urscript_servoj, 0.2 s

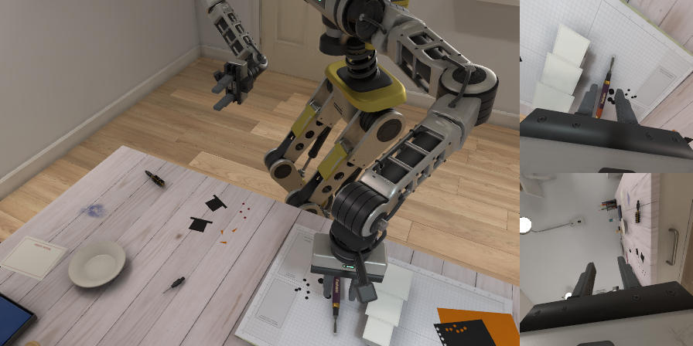R joints 93 9 -139 120 -36 -79 -138, 402 81 134, 71 71 0, 1 0 -100, 40. L joints 22 89 -34 68 94 -78 40, 324 645 58, 0 0 -100, 88 -47 0, 32. Torso joints 341. Camera 566 953 666, -22 -71 -67, -95 31 -1
servoj([1.6195, 0.1498, -2.4208, 2.0989, -0.6346, -1.3857, -2.4018]) # right
rq_move(162) # right
servoj([0.3756, 1.5544, -0.5991, 1.1810, 1.6414, -1.3568, 0.6937]) # left
rq_move(181) # left
set_torso([0.341])

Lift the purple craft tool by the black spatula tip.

servoj([1.6195, 0.1501, -2.4213, 2.0998, -0.6355, -1.3866, -2.4023]) # right
servoj([0.4319, 1.4497, -0.5673, 1.0585, 1.5388, -1.3999, 0.6314]) # left
